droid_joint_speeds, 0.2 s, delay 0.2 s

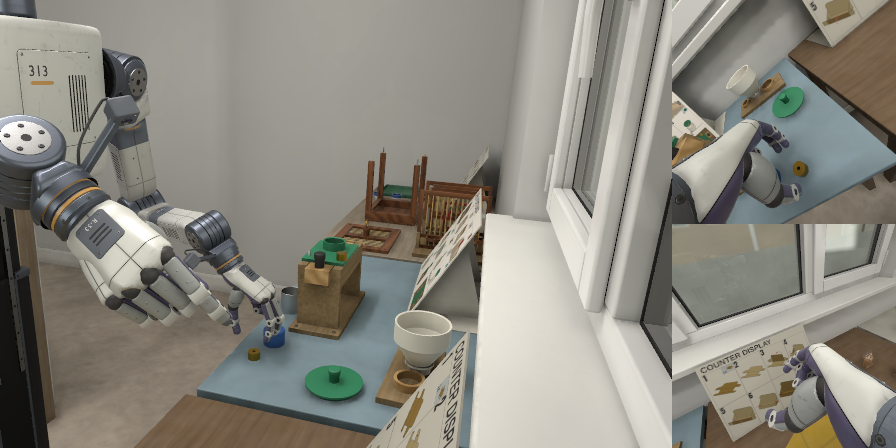R joints 75 79 -87 124 30 -51 128, 568 -311 355, 50 50 -71, 71 -71 0, 40, tips 15 9 124, 15 85 125, 6 44 74, -10 40 66, -22 39 59. L joints -10 22 -27 117 -7 -67 36, 408 157 62, 0 0 -100, -100 0 0, 54, tips 15 -12 124, 24 -81 125, 6 -81 125, -10 -40 66, -21 -39 60. Torso joints 808. Base. Camera 818 -763 585, -25 93 -28, 96 27 5

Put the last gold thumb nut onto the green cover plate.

[0.00, 0.00, 0.00, 0.00, 0.00, 0.01, 0.00, 0.59, 0.000, 0.000, 0.000, 0.000, 0.000, 0.000, 0.000, 0.000, 0.000, 0.000, 0.000, 0.000, 0.000, 0.000, 0.000, -0.02, -0.02, -0.01, -0.18, -0.05, 0.18, 0.03, 0.51, 0.001, -0.024, 0.000, 0.003, 0.025, 0.001, 0.004, 0.026, 0.000, 0.000, 0.000, 0.000, 0.000, 0.000, 0.000, 0.000, 0.000, 0.000, 0.00]
